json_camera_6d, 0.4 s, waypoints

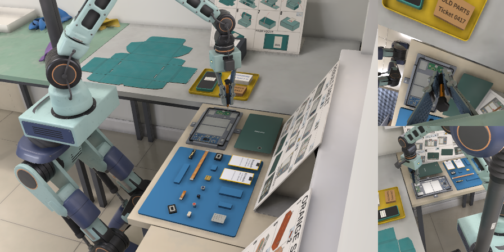R 135 -95 1516, 9 85 51, 97 -20 16, 11. Base. Camera 1642, -8 -82 -57
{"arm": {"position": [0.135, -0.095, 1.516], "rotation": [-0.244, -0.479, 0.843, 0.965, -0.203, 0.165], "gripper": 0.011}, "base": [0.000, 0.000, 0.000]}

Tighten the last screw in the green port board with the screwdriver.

{"arm": {"position": [0.133, -0.094, 1.515], "rotation": [-0.849, -0.177, 0.497, 0.510, -0.520, 0.685], "gripper": 0.006}, "base": [0.000, 0.000, 0.000]}
